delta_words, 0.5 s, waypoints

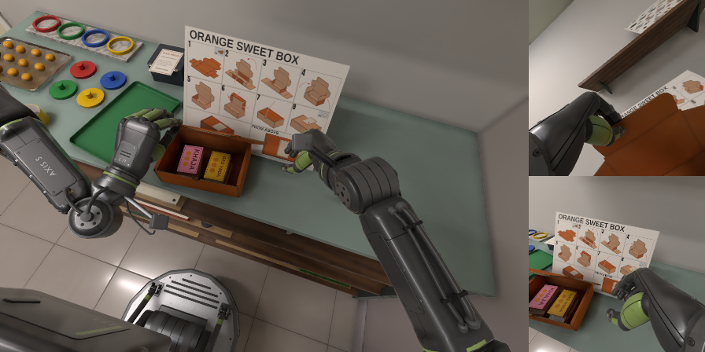R 82 453 280, -48 86 17, 30 -2 95, 25, tips 15 27 124, 21 67 125, 4 67 125, -12 68 122, -28 70 109. L -160 416 329, 32 47 82, -17 88 -44, 0, tips 15 -40 124, 20 -54 126, 4 -52 126, -13 -51 122, -27 -53 110. Base. Camera 1510, 6 89 46, 100 -6 0

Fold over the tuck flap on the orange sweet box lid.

R right 1 down 1 away 1 tipnear 1 tipright 1 open 1t500500500i500500500m500500500r500500500l500500500 L left 6 down 6 near 2 tipaway 5 ccw 1 tipright 2t502480492i499512496m500503499r501505498l501503499 B500500500
